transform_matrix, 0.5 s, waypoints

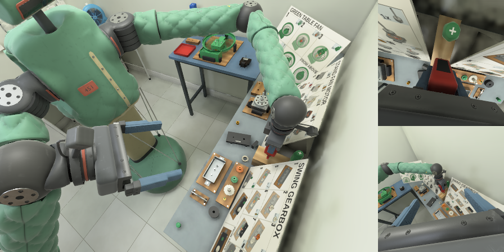R 695 -62 524, 38 79 -48, 90 -43 0, 110. L 820 259 180, 0 1 -100, 14 -99 -1, 42. Camera 880 -112 824, -49 32 -81, 73 65 -18
right matrix: 0.204 0.904 0.375 0.695 0.431 -0.427 0.795 -0.062 0.879 0.000 -0.477 0.524; gripper: 0.110
left matrix: 0.990 0.144 -0.001 0.820 0.144 -0.990 0.009 0.259 0.001 -0.009 -1.000 0.180; gripper: 0.042

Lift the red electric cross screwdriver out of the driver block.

right matrix: 0.203 0.904 0.376 0.695 0.431 -0.427 0.795 -0.062 0.879 0.000 -0.476 0.524
left matrix: 0.989 0.145 0.001 0.801 0.145 -0.989 0.000 0.296 0.001 0.000 -1.000 0.260; gripper: 0.031
